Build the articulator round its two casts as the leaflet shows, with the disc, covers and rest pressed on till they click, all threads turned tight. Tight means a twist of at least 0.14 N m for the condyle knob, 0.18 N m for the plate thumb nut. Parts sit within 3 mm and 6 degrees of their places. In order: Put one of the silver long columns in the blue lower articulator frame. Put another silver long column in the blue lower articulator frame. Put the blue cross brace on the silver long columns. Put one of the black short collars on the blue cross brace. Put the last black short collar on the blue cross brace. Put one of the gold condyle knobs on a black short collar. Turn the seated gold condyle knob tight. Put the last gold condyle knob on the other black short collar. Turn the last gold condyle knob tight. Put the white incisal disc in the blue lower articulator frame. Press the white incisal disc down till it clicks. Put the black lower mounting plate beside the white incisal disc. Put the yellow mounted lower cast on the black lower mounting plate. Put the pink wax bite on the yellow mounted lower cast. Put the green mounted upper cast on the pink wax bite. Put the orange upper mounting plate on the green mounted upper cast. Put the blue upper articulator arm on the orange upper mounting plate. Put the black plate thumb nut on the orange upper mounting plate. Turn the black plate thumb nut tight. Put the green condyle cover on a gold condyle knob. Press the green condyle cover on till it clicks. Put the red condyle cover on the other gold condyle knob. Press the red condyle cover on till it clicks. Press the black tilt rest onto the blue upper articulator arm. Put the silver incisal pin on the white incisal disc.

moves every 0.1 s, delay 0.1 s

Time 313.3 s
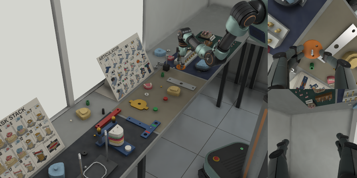C536 R699723744457525587413512453126t500425646i512574647m488574647e764724626 L579782698500600501492501400041t500527645i512469647m488470647e613727625

L491489477499532500500
L491490477500532500500
L491491476500533500500
L490491476500534500500
L490491476499534500500
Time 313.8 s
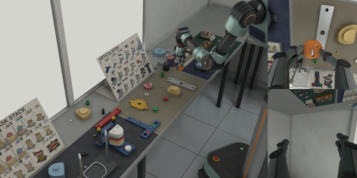C536 R699723744457524587413512453126t500425646i512574647m488574647e764724626 L574777686500600500438500422041t500527645i512469647m488470647e606728613

L491491477499533500500
L491491477500532500500
L491491476500533500500
L491491477500533500500
L491491477500532500500
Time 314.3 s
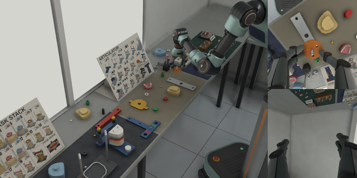C536 R699723744457525587413512453126t500425646i512574647m488574647e764724626 L569772674500600500404500472041t500527645i512469647m488470647e598726600

L491491477500532500500
L491491477499532500500
L491491477499532500500
L491491477500533499500
L491491477500533499500
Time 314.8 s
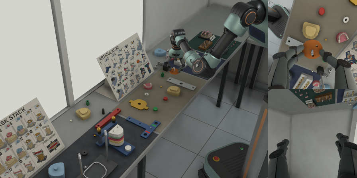C536 R699723744457525587413512453126t500425646i512574647m488574647e764725626 L563768662500600499405500532041t500527645i512469647m488470647e586717585

L492491478500531500500
L492491479500530500500
L494492482500524500500
L496494488500517500500
L499497494500509500500
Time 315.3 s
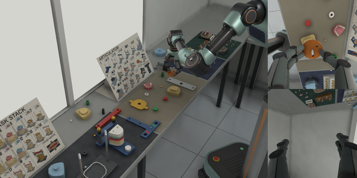C536 R699723744457524587413512453126t500425646i512574647m488574647e764725626 L559764652500600499433500574041t500527645i512469647m488470647e575704574

hold
hold
hold
hold
hold
B501505504
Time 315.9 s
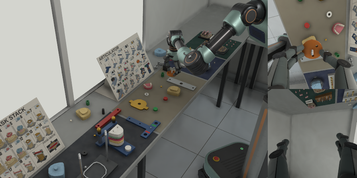C536 R699723744457525587413512453126t500425646i512574647m488574647e764725626 L558764651500600499437500578041t500527645i512469647m488470647e575703573

B503515512
B505526521
B506536529
B508544537
L497501497 B509553544
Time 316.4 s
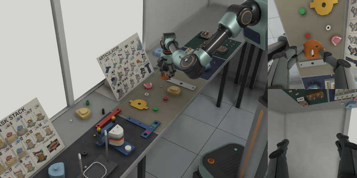C536 R673723740449525583417512445126t500425646i512574647m488574647e747725628 L541764636500600499431500572041t500527645i512469647m488470647e564703560

B510559548
B510562551
B510565554
B510568557
B510567556
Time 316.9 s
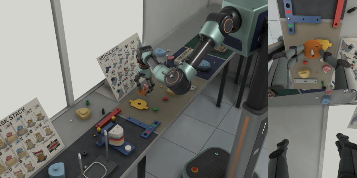C536 R616723724434525571429512431126t500425646i512574647m488574647e711724628 L507764595500600499418500557041t500527645i512469647m488470647e544702525

B510565555
B510562551
B509554545
B508548540
B507539533
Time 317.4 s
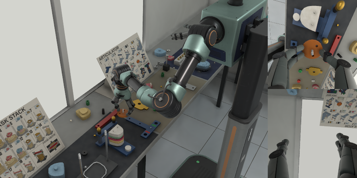C536 R566723698423525558443512419126t500425646i512574647m488574647e677724622 L482764552500600500409501541041t500527645i512469647m488470647e532702490

B505530525
B503519516
B502509508
hold
hold
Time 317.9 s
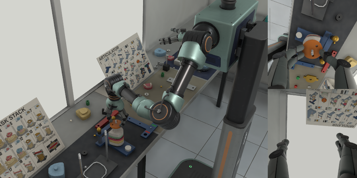C536 R553723688420525554447512416126t500425646i512574647m488574647e668724619 L477764538500600500407500537041t500527645i512469647m488470647e529703480

hold
hold
hold
hold
hold
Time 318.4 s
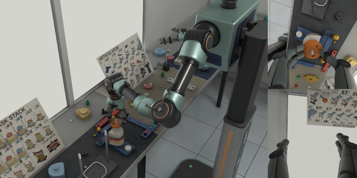C536 R553723689420525554447512416126t500425646i512574647m488574647e668725618 L477764539500600499407500537041t500527645i512469647m488470647e529703480

hold
hold
L502506497
L503512494500499500500
L503510495
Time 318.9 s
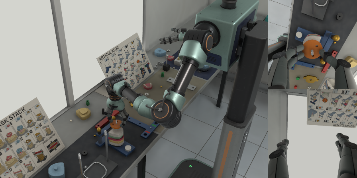C536 R553723689420525554447512416126t500425646i512574647m488574647e667725618 L477767538500600499407501536041t500527645i512469647m488470647e530703479

L502504498
hold
hold
L501499500
hold
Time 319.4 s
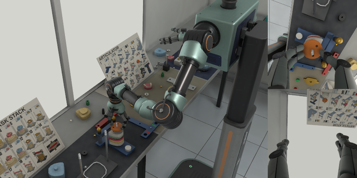C536 R553723689420525554447512416126t500425646i512574647m488574647e668725618 L477768537500600499407500536041t500527645i512469647m488470647e531703479

hold
hold
hold
hold
L502499501
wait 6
L501499501501500500500
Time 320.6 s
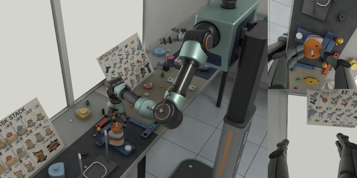C536 R553723689420525554447512416126t500425646i512574647m488574647e668725618 L478768537500600499407500536041t500527645i512469647m488470647e531704479

L500501501501500499500
L500503500501500498500
L500504500
L500503500
L500503501500501500500
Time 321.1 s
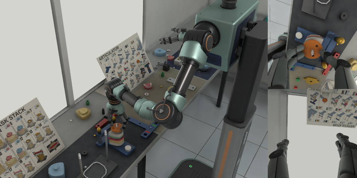C536 R553723689420525554447512416126t500425646i512574647m488574647e668725618 L477770537502600501407502536041t500527645i512469647m488470647e531705481

L501503501
L501503500
L501503499
L501503500
L501502500
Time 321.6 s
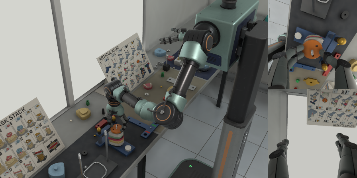C536 R553723689420525554447512416126t500425646i512574647m488574647e668725618 L477772538503600501407502537041t500527645i512469647m488470647e532707482

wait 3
Lt500482494i500514497m500513497
Lt500492497i500507498m500507498
Lt500503500i500500499m500499500
Lt500507500i500497500m500497500
Lt500508500m500496500
